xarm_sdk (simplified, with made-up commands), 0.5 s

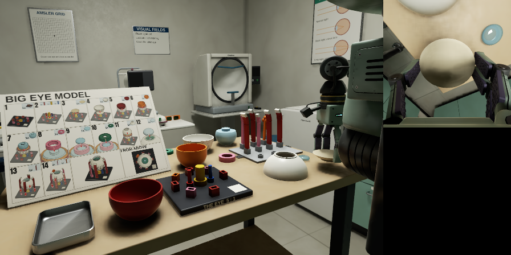R 496 -152 50, 0 -1 -100, 94 -35 0, 86. Base. Camera -59 412 282, 95 -25 -20, -26 -96 -4
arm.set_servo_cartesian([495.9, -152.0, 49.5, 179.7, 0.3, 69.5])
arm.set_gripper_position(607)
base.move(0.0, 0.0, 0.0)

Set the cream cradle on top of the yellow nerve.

arm.set_servo_cartesian([495.4, -27.2, 101.9, 179.8, 0.2, 69.5])
arm.set_gripper_position(567)
base.move(0.0, 0.1, 0.0)
